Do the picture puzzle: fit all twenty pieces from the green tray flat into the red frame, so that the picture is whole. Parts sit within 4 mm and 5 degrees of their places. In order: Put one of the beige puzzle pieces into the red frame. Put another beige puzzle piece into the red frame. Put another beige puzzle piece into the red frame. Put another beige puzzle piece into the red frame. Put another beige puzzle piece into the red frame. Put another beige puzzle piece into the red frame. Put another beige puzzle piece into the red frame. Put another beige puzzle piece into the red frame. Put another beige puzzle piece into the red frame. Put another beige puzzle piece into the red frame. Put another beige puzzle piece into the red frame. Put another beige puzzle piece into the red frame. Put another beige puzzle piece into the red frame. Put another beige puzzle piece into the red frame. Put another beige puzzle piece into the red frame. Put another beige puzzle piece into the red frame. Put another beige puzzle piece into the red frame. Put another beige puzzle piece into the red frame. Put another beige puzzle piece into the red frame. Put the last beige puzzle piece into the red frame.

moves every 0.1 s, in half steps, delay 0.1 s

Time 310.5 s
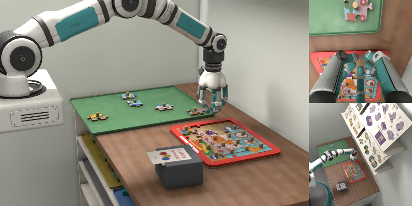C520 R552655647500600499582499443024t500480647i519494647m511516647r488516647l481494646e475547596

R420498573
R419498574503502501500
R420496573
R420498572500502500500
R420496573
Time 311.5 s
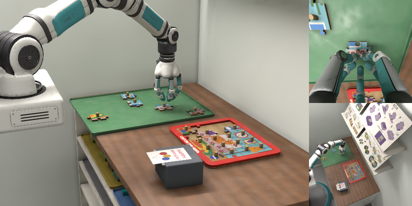C520 R512656684500600499581499442024t500480647i519494647m511516647r488516647l481494646e457544614

hold
hold
hold
R499522498t500504500i496501500m498497500r502497500l503501500
R499542498t500505500i495502500m497496500r503496500l504501500
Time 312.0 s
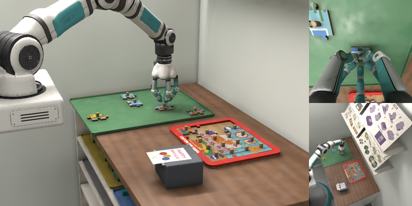C520 R510658686500600500581500442024t500480647i519494647m511516647r488516647l481494646e456545615

R499532498t500505500i495502500m497496500r503496500l504501500
Rt500505500i494502500m497495500r503496500l504501500
Rt500505500i494502500m497495500r503496500l504501500
Rt500505500i494502500m497495500r503495500l505501500
Rt500501499i493502499m499498499r502497499l505502500
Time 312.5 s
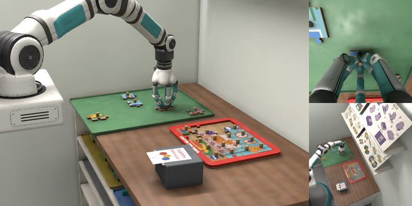C520 R510664686500600500581500442011t500487647i512496648m508511647r492511647l486496647e457549616

R499496498t500502499i496501498m498497498l502501499
R499492498t500509495i488504492m492489492r507490493l510503493
R500482496500504500500t500515491i480507485m487482486r513483486l518506486
R505466488500512500500t500518489i475508481m484479482r516479482l523508483
R515454477500522500500
